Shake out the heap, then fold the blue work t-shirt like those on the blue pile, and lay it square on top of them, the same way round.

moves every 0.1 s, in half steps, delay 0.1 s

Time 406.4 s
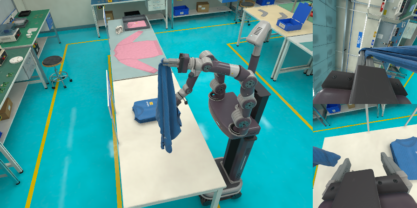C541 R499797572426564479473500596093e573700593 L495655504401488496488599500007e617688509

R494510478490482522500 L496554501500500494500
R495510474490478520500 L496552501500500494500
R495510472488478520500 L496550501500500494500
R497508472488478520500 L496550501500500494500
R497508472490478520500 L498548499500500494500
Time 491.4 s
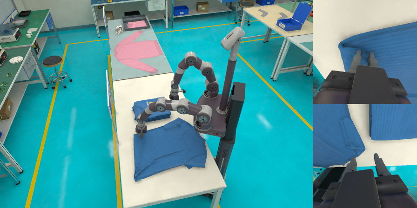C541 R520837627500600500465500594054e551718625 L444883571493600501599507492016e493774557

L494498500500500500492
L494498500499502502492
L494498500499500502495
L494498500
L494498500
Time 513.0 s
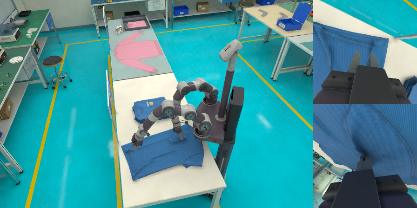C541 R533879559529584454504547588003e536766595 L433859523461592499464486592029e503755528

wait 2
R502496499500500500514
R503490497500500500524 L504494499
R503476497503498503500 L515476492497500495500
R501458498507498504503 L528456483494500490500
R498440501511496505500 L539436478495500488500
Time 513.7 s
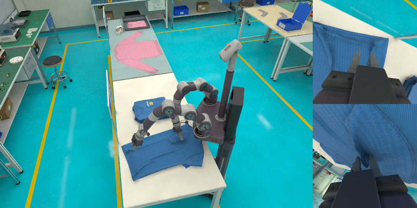C541 R533877559529585455503546589027e537763595 L433858523462592498464487592029e504753528

R494428507513494506504 L546426477495502486500
R491424518515490506500 L547428486495502486500
R487424532517488505504 L545438496495500488500
R482426543519486505500 L543444501497500489500
R480426551521486506504 L543446503499500489500
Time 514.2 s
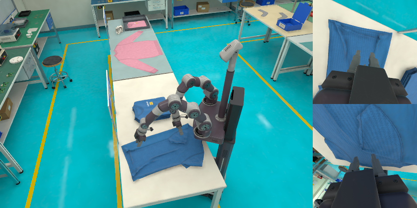C541 R530859562526591468495535594038e546747597 L444841518471596495463494593029e514741528

R479424554521486506500 L543446503499500489500
R480424557521486506500 L543450501496500491500
R484436552517488505500 L535458501498500493500
R486452542514492504500 L526470503500500494500
R491472525508494502500 L516484502499500496500
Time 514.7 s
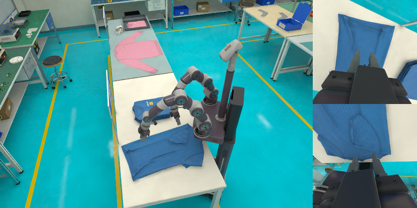C541 R525840575523596487482518597042e555736603 L454828519479598493463499593029e524733529

R497490510504498501503
hold
hold
hold
hold
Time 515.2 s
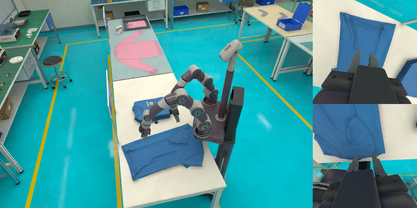C541 R523837578523597491480514597042e556734604 L455827519481598493463500593029e525732529

hold
hold
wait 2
B500500502
B500501509
B499501519
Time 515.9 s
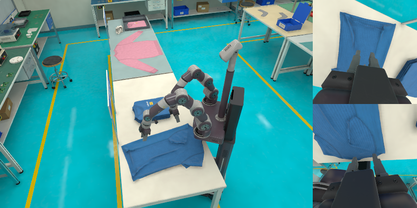C541 R523837578523597491480514597045e556734604 L456827519481598493463500593029e525732529

B498502530
B498503539
B498504548
B498504557
B497505564
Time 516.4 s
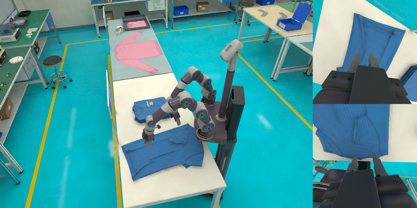C541 R524837568524597493469514594045e553734598 L464827501482598490452500588029e531732520

B497505570
B496505575
B496505579
B496506581
B496506583
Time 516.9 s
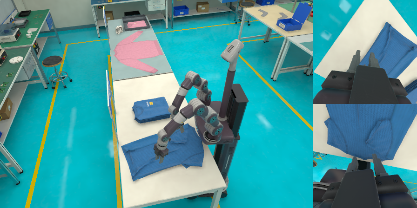C541 R529837546525597500445514583045e550734583 L488827466485598486431500573029e548732501

B496506582
B496506580
B496506577
B496505573
B497504568
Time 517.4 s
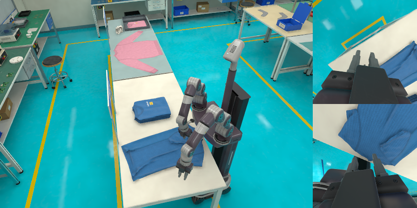C541 R541837523524597507423514563045e550734565 L526827434490598482413500549029e573732486

B497504561
B498504553
B498503545
B498503535
B499502525
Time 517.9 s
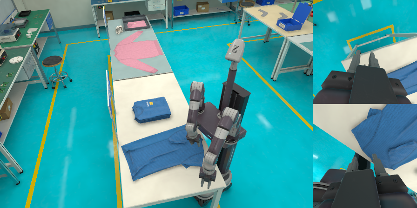C541 R554837510521597512412514545045e554734552 L558827420494598481404500529029e593732481

B500501515
hold
hold
hold
hold
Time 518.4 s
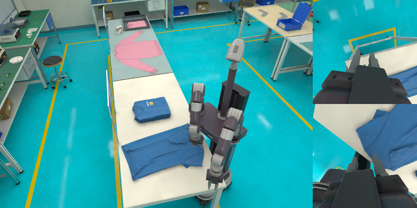C541 R557837507521597513410514540045e555734549 L566827418495598480403500524029e598732480

R482500497497504503500 L500502516501506498503
R458504488494508507500 L497506534503514497504
R434506482493510511500 L494510552504522495500
R421508478492514512500 L495514563506528493500
R413508476490516514500 L496516567506532491500
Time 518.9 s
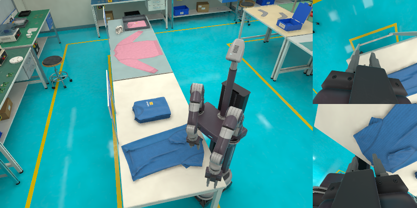C541 R549838505517598509411512544045e552735549 L565828424495598482406502533033e598731483

R413508476490516514500 L496516567506532491504
R411508476489514516500 L494516567506530491500
R411508476489514516500 L494516567508530492500
R411510476488516515500 L496516567508530492500
R411508476488516515500 L496514569506530493503
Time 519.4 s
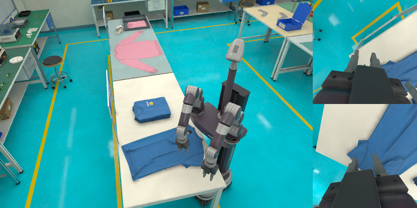C541 R526840498506600499417506555045e544739547 L564833441499599489419506559037e596729488

R411508476489516516500 L494514569506530493500
R411506476489516516500 L496516567506530491500
R411508476489516516500 L497516565508530492500
R412508474489516516500 L496516567508530492504
R411508476490516514500 L496516567508530494500
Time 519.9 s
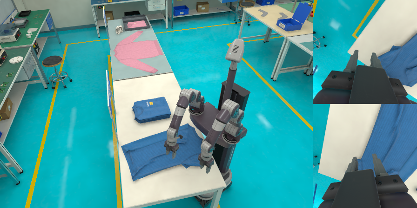C541 R502843491493599490425502566045e535745544 L562837458504600494439507579040e594728494

R411506476488516513500 L494516567506530493500
R411506476488516515500 L494516567506530491500
R411506476489516516500 L496516567508530492503
R413506476489514516500 L496516567508530492500
R411506476489514516500 L497516565508530494500
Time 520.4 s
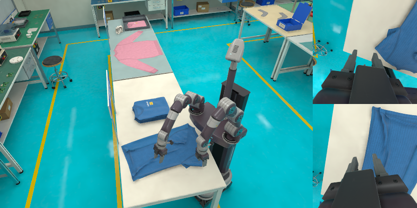C541 R479845484479596483436500576045e526754541 L561842475510599498464505593047e590729499

R411506476489516516500 L497516565508530494500
R413506476489516516500 L497514565506530493503
R429504480490512514500 L497512555506526493500
R446502485491510510500 L497508541505518495500
R473500493 L498504522505510497500
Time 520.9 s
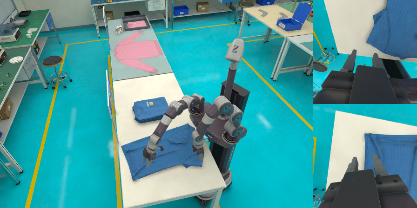C541 R457847477466591478446500584045e518766538 L560846491516599500490502600050e585730505

R492498498
hold
R502498501499500502500
hold
hold
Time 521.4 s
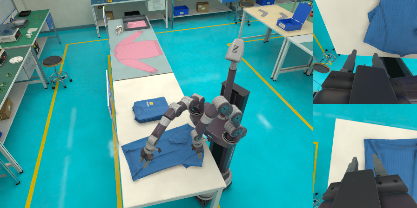C541 R453847476463590477448500585045e516769538 L559847494518598501495500600050e584731506

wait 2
R502498501 L504500501
R504498499
hold
R502498501
hold
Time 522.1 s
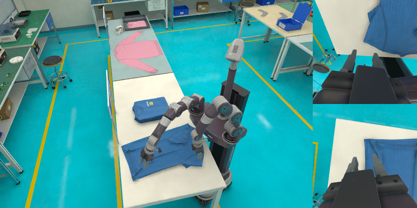C541 R453847476463590477448500585045e516769538 L560847494518598501495500600050e584731505

hold
R496516499498500501500 L501518502
R489538495497500503500 L503538503500502500500
R481560493496498507500 L503558503502504499500
R477570492494496509500 L505570505505506497500
R480572490492496508500 L505574505505506497500
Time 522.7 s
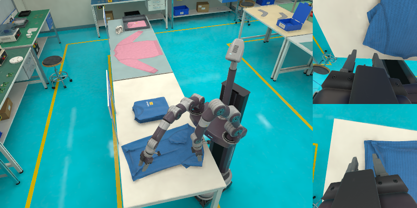C541 R450856474460588475447500585045e515775536 L560857494519598502497498600050e578735504

R481570493494498509500 L505570505502506499500
R487562494494498509500 L505562504502506499500
R491554495496498507500 L505554504502504499500
R496544499 L503546503502502501500
R499538502501500502500 L502540501
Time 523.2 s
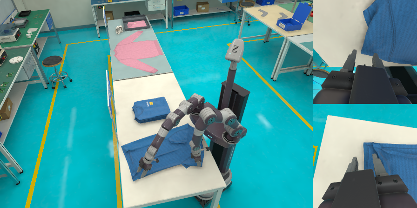C541 R446874472455584470445501584045e512790535 L561874495521598505501495600050e565749499

R501534502502500501500 L502534501
R502530501504500501500 L500530500
R502522501 L501524502
R501514502 L501516502
L500508500
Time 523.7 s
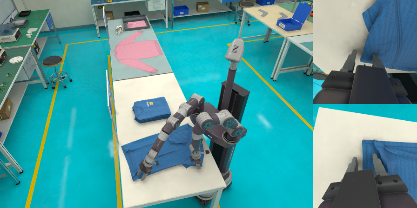C541 R445881472454584472445499584045e512800534 L561882495521598505501495600050e560757497

R503510505 L500502500
hold
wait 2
R503510503501500498500
L498498499
hold
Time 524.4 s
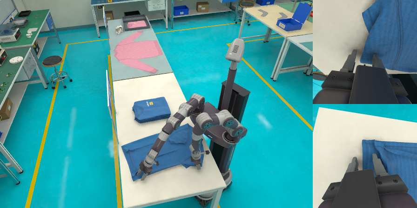C541 R445881472454584472445498584045e512800534 L561883495521598505501495600050e560758497

hold
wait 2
L500502500
L500504500
hold
hold
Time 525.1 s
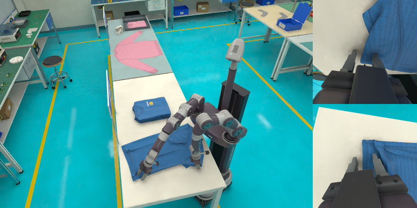C541 R445881472454584472445498584046e512801534 L561884495521598505501495600050e560758497

L499502502
L499506502
hold
hold
R503506505 L500504500
R503502505501500498491 L500502500498500499490
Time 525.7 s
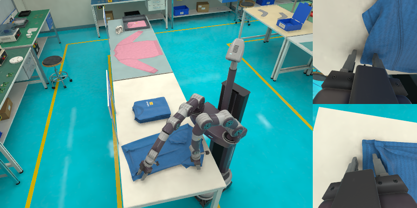C541 R445881472454584472445498584046e512801534 L561884495521598505501494600050e559759496

L501502502
R503502505499500498491 L503502505498500499490
L503502505
R500502506501500498490 L501504504500500500490
L502504507
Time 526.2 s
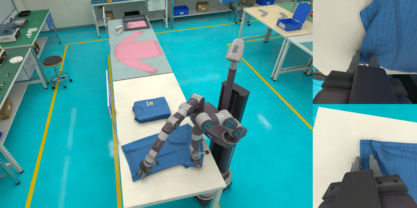C541 R445881472454585472445498584028e512800534 L561884496521598505501495600030e559758497

R500502506500500500491 L502504507500500500490
R500502506 L502504507
R500502506500500500495 L503504505498500499495
R498502506 L502504507498500499495
R498502506 L502504507
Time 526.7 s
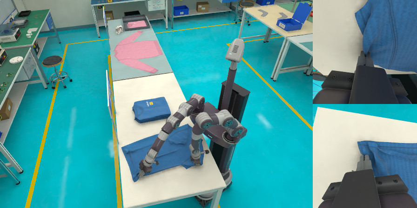C541 R445881473454584472445498584003e512799535 L561883497521598505501495600005e559758498

hold
hold
L503504503501500498490
hold
hold
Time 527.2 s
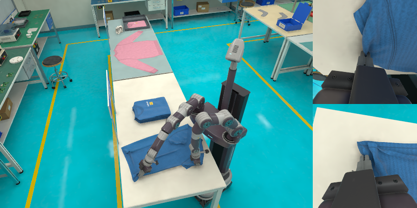C541 R444881473454585472445498584003e511799535 L561883497521598505501495600004e559758499

R502494507499502498500 L502492507500498500500
R503486513497502497500 L501478511502496499500
R502474515494502498500 L498462516502492499500
R502468517494504498500 L495450519503490497500
R501464519494504498500 L496446524503490497500
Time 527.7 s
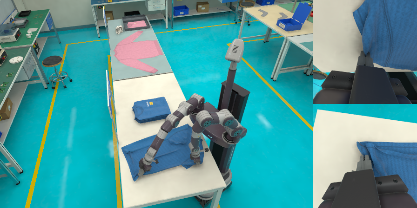C541 R444879475455584471446501584003e511794536 L560879499521598506498494600004e561754500

R501468521495504496500 L493448525505488497500
R499472520493504496500 L493452527505488497500
R499476520495506496500 L490456528505490497500
R498478522497506497500 L489458534507490498500
R496482522497504495500 L489462541511490497500
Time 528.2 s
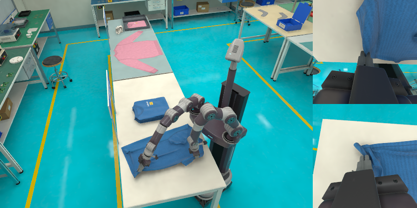C541 R444871480456584468450507586003e510784539 L558866506523597511488491599004e567745505

R494484521498504493500 L485464546511492497500
R494486523500506494500 L483466547511492497500
R491486525499506496500 L482468549513492497500
R491488525499504496500 L484468550513492497500
R494490523500504494500 L484472550513492499500
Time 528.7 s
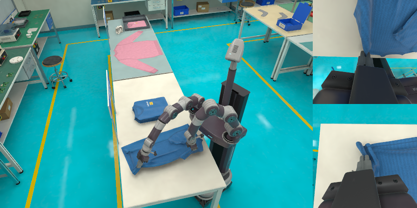C541 R442867486458585469454510588003e508779543 L553857517524595522480483597004e570740510

R491490525500506494500 L482478549513490499500
R490498528500508494500 L482488551513492497500
R489506532500508494500 L481496553515492498500
R488512536500508494500 L480500557517492498500
R486514536500506494500 L480502557517490498500
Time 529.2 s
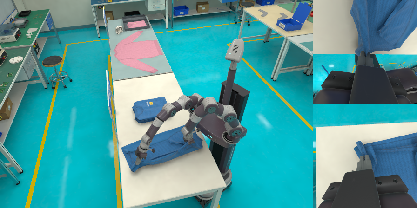C541 R439867493462588471460513591003e505777546 L548852530524591533473473592004e570740514

R486516536500506494500 L483506555515490498500
R487516532500508494500 L483508553515492500500
R490520528500508494500 L484514552514492502500
R494520523499508496500 L482522549514492502500
R495520519499510496500 L483528545514492502500
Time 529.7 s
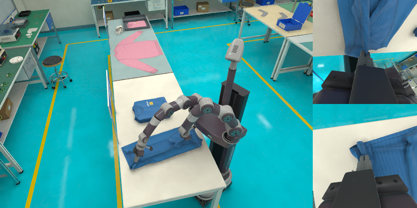C541 R435872502466590473467516593003e501780550 L543854545522586546466462586004e565744518

R495520517499510496500 L486530544512492501500
R494516513499506498500 L488526536510492503500
R497512510500504500500 L493520527508494502500
R501506504500504500500 L498512514
hold
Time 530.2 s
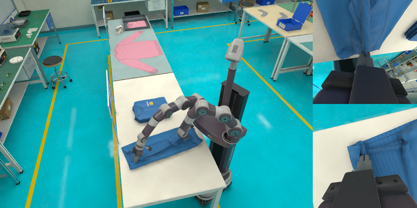C541 R433877506466591474473517595003e499784552 L539861555518581555461454580004e559752521

hold
hold
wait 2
L502500499502498501500
hold
L504498499
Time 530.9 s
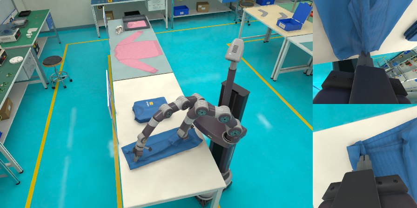C541 R433877506466591474475517595003e499784551 L539862556518581556461453579004e559752521

hold
hold
hold
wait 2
R501498502500500500510 L500508506
R501500504500500500526 L496520514500496500500
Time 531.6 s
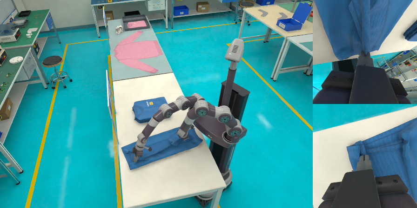C541 R433877506466591474475517595008e499784551 L539862556517581557461453579004e559752521

R499498510 L494532521500494500500
R498490516 L494538523500494500500
R495476528 L494538523501494502500
R494466538500498500500 L494534521
R498458537502496501500 L496526514499496502500
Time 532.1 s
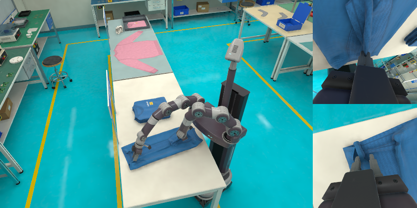C541 R431875511466591474474517595029e499782554 L537871561515581557457453577004e555759525

R503458536502496499500 L498520508
R506458533502496499500 L501516504
R508458531504494499500 L501514504502498501500
R510456532504494499500 L501512502
R510456530 L501510502500498500500
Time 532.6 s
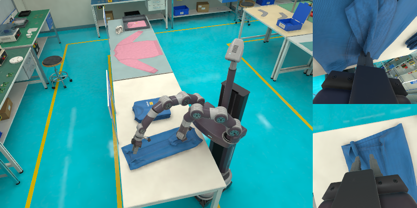C541 R432864520468591475470515594029e499771560 L536877563514581557456453577004e553765527

R510462525502496499500 L501506502
R507472519 L501504502
R506484510502498501500
hold
hold
